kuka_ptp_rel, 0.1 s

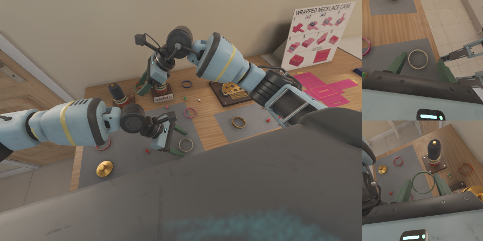R joints 91 24 -61 94 -96 67 -19, 545 22 1007, 12 70 -71, 98 -18 0, 57. L joints 104 23 -104 112 102 -38 141, 328 -74 883, -30 -64 -71, -91 42 0, 78. Torso joints 433. Base. Camera 165 -20 1328, 50 -15 -85, -28 -96 0

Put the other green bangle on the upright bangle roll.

R: PTP_REL {A1 1.15, A2 -3.71, A3 -0.65, A4 -4.77, A5 -0.78, A6 -0.55, A7 -0.51}
R: GRIP(47.6)
L: PTP_REL {A1 -0.06, A2 -0.16, A3 -0.07, A4 -0.05, A5 -0.18, A6 0.09, A7 0.17}
